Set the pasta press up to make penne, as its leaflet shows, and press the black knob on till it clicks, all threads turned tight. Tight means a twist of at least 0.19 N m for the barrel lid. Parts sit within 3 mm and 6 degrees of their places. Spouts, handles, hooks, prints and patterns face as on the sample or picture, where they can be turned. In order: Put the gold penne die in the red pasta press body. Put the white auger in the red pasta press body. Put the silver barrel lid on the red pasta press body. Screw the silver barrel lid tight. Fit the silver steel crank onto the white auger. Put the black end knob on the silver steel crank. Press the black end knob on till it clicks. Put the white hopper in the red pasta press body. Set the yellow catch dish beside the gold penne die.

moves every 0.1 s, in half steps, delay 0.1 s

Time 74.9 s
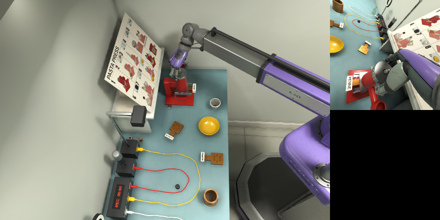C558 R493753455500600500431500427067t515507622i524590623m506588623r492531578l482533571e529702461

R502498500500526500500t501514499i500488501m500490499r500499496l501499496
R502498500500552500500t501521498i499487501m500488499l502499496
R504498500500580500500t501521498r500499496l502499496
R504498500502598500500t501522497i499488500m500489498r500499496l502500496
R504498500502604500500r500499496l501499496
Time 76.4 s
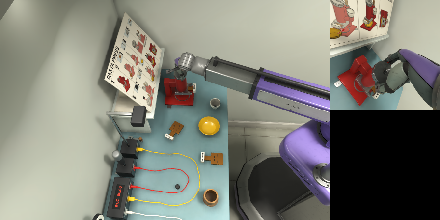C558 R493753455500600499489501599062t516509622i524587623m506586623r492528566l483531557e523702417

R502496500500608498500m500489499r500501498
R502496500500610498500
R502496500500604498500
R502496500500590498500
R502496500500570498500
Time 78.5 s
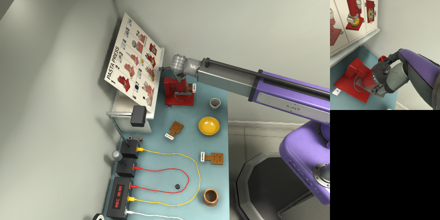C558 R493753455501600499498501600078t515501622i524594622m506594623r492530572l482531564e517702416

R504496498500392502500r500501503
R504498500500392504500r499501503
R502498502500394504500r499501503l500501502
R502498502500394502500
R502496502498392502500r500500501l500501501
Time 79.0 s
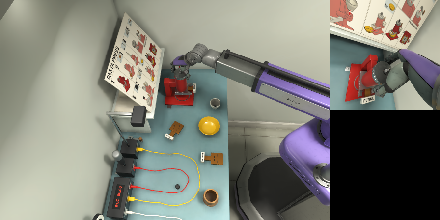C558 R493753455501600500417501555077t515502622i524593622m507594623r491531577l482531569e538702426

R502496502498392502500l500501501
R502496502498394502500
R502498500498392502500
R502498500496396502500
R502498500496410500500
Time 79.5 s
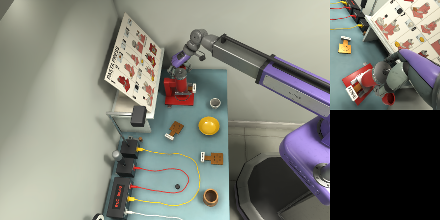C558 R493753455500600501407501462077t515502622i524593622m507594623r491531578l482532570e538702449

R502496502498430500500
R502496502498458500500
hold
R504498500
hold
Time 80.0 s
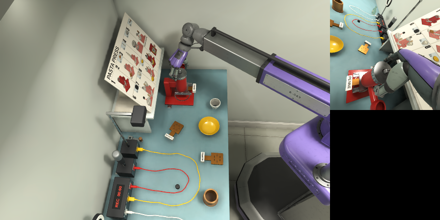C558 R493753455500600500431500428077t515502622i524593622m507594623r491531578l482532570e529702461

Rt500501500i500492501m500499500
Rt500504500i500489501m500495500
R502500498
Rt500504500i500498501m500495500
R504498500t500503500m500495500
Rt500503500m500495500
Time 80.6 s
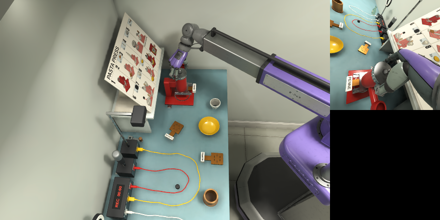C558 R493753455500600500431500428067t515505622i524586623m507589623r491531578l482532570e529703461

Rt500503500i499501500m500499500
Rt500504500i499499500m500498500
R504498500500504500500t500512499i499494500m500493499r500499496l501500498
R502498500500526500500t501520498i499489501m499489499l502499496
R502498500500552500500t501520498i499489501m499488499r500499496
R504498500502578500500t501522497i499488500m499486498r500499496l502500496
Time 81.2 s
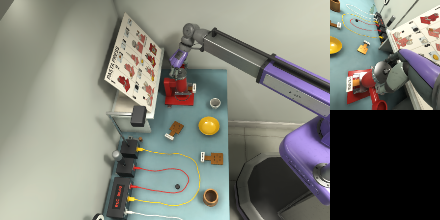C558 R493753455500600499426500433063t515508622i524587623m507586623r491531576l482531568e530703460

R504498500502596500500m500487498r500499496l502500496
R504498500502606502500r500499496l501500496
R504498500502608502500t502521497r500499496l501499496
R504498500500608500500
R504498500500606500500r500499496l500500497
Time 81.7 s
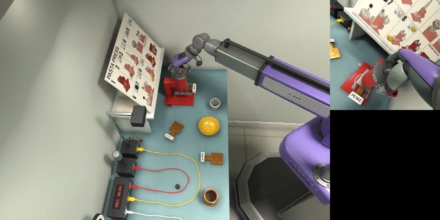C558 R493753455500600500401500511062t515509622i524586623m506586623r492529571l484531561e541703440

R504498500502606500500
R502498498502606500500r500499496
R502498498502608500500r500500496l500501498
R502498500502608500500
R502498500502608498500
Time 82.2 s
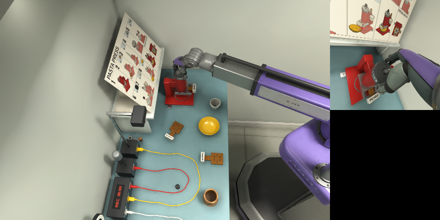C558 R493753455499600499452501588062t515509622i524586623m506586623r492528566l483531558e532703420

R502498500502608498500r500500497
R502498500502608498500
R502498498500608498500
R502498500500608498500
R502498500500606498500
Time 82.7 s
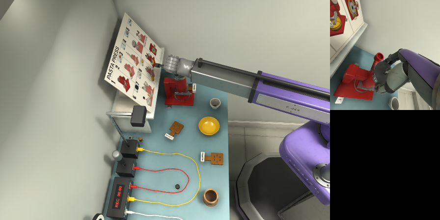C558 R493753455499600500546500589062t515509622i524586623m506586623r492528564l483531556e508703418

R502498498500590498500
R502496498498570498500
R502496500498540498500
R502496500498514498500
hold
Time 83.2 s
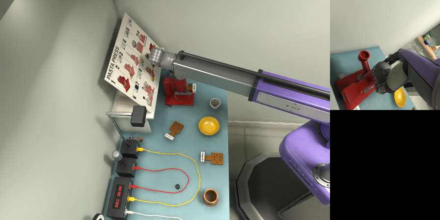C558 R493753455500600501593500538062t514509622i524585623m506586623r492528564l483531556e492703430

hold
Rt501511499i499495500m500494499r500500499
Rt499500500i500499500m501500500r500500501
Rt500499500i500501500m500501500r499500500
R502494498500496500500r500500499
R502496498500476500500t500499500i500501500m500501500r500500499
R504496500500448500500t500499500i500501500r501500500
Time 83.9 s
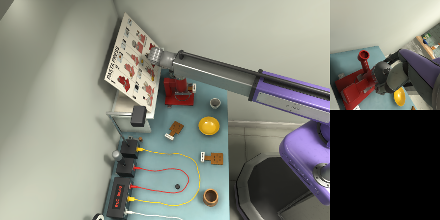C558 R493753455500600500593500538066t515507622i524588623m506588623r492528564l483531556e492703430

R504498500500422500500t500495500i500504500m500504500r500500501l500500502
R504498500502404500500t500494500i500506499m500506500r500500505l500500507
R504498500502396502500t500496500i499504500m500505500r499502509l500499508
R504496498500396502500r499501506l500500506
R502496500500394502500r499501503l500500506
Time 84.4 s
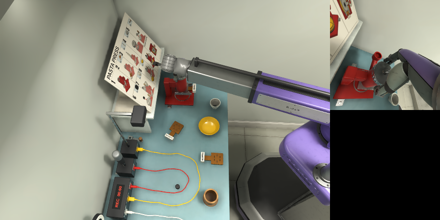C558 R493753455500600500538500593078t515501622i524593622m506593623r492529571l483531563e507703418

R502498500500394502500r500501503
R504498500502394502500r500501503l500500504
R504498500500396502500r500501503
R504498500500396502500r500501503l500501502
R504496502500396504500l500501502
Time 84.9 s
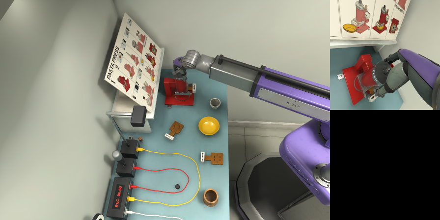C558 R493753455502600500446501584078t515501622i523593622m506594623r492531577l482531568e531703419

R504496502498394504500l500501502
R504496504498396502500l500501502
R502498504498396502500
R502498502498396502500
R502496502498412502500
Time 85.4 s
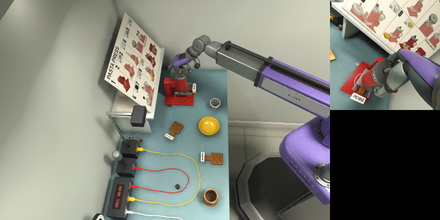C558 R494753455501600501400501506078t515501622i523593622m506594623r492531579l482532570e541702439

R502496502498430502500
R502496500498460500500
hold
R502496500498498500500
R502498500
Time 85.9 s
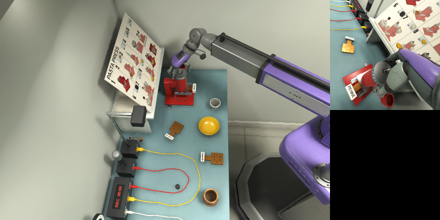C558 R493753455500600500407500464078t515501622i523593622m506594623r492531579l482532570e537702451

Rt500501500i500498501m500499500
Rt500505500i500495501m500495500
R504498500
Ri500495501m500495500
Rt500503500i500498500m500495500
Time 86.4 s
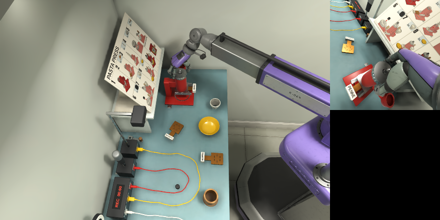C558 R493753455500600500407500464070t515505622i523589623m506589623r492531579l482532570e537703452

R502498500i500502500m500495500
Rt500503500m501500500
Rt500503500m500501500
R504498500500504500500t500503500i500498501m500497500r500500499
R502498500500526500500t501511499i500493501m500491499r500499496l501500497
R502498498500552500500t501519498i500490501m500487498l501499496
R504498498500578500500t502520497i499491501m500488498r500499496l502499496
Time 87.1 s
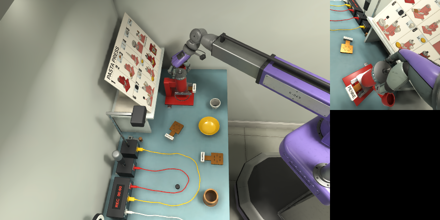C558 R493753455500600500406500467066t515508622i524590623m506587623r492531578l482532570e538703450

R504498498500596500500t502521497i499491501m499487498r500499496l502499496
R504498498502606500500r500499496l501500496
R502498498502606500500r500499496l501499496
R502498498502606500500r500499496l501499496
R502498498502606500500t503521497r500499496l501500496
